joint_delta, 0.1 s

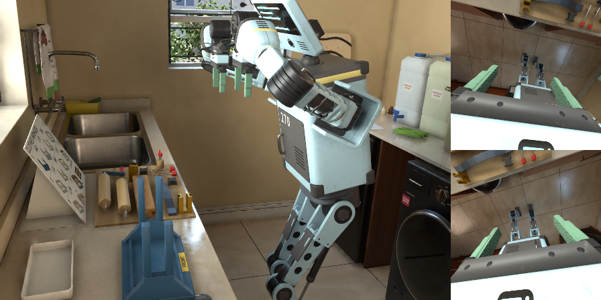R joints 117 25 -65 105 -66 115 -92, 352 -97 374, 0 0 -100, 0 -100 0, 110. L joints 126 36 -69 108 123 -115 84, 330 157 409, 0 0 -100, 0 -100 0, 110. Torso joints 502. Base. Camera 705 1513 666, -22 -92 -31, -97 22 3

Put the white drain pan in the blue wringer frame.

R500500500499500501499500 L500500500499500500499500 B514531459
